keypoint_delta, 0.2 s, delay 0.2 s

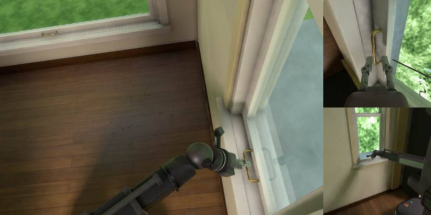R 144 897 251, 69 73 5, 72 -69 5, 21. Camera 1735, -11 88 46, 99 12 0

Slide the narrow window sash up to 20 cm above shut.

R500511500
